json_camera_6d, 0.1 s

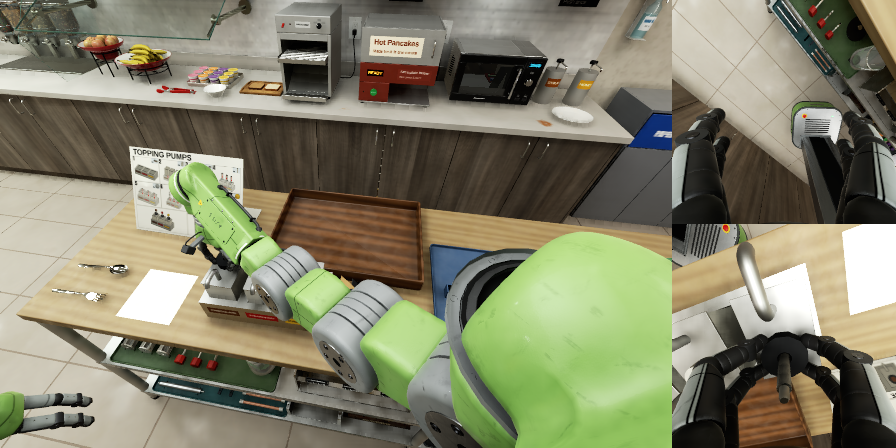R -296 95 795, 0 70 71, -90 -30 30, 34, tips 19 -25 146, 18 25 145, -18 26 146, -18 -24 146. L -511 365 497, 0 71 71, 82 -40 41, 126, tips 18 74 147, 18 -74 147, -18 -74 147, -18 74 147. Base. Head -35 45. Camera 800, 0 -71 -71
{"right": {"position": [-0.296, 0.095, 0.795], "rotation": [-0.430, 0.643, -0.634, -0.903, -0.303, 0.304], "gripper": 0.034, "thumb": [0.019, -0.025, 0.146], "index": [0.018, 0.025, 0.145], "middle": [-0.018, 0.026, 0.146], "ring": [-0.018, -0.024, 0.146]}, "left": {"position": [-0.511, 0.365, 0.497], "rotation": [-0.573, -0.581, 0.578, 0.820, -0.403, 0.407], "gripper": 0.126, "thumb": [0.018, 0.074, 0.147], "index": [0.018, -0.074, 0.147], "middle": [-0.018, -0.074, 0.147], "ring": [-0.018, 0.074, 0.147]}, "base": [0.000, 0.000, 0.000], "head": [-0.611, 0.785]}

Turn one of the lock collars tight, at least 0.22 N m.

{"right": {"position": [-0.295, 0.095, 0.796], "rotation": [-0.484, 0.623, -0.614, -0.875, -0.341, 0.344], "gripper": 0.019, "thumb": [0.018, -0.004, 0.138], "index": [0.018, -0.005, 0.134], "middle": [-0.018, -0.006, 0.133], "ring": [-0.018, 0.006, 0.133]}, "left": {"position": [-0.510, 0.365, 0.497], "rotation": [-0.573, -0.581, 0.578, 0.820, -0.402, 0.408], "gripper": 0.126, "thumb": [0.018, 0.074, 0.147], "index": [0.018, -0.074, 0.147], "middle": [-0.018, -0.074, 0.147], "ring": [-0.018, 0.074, 0.147]}, "base": [0.000, 0.000, 0.000], "head": [-0.611, 0.785]}
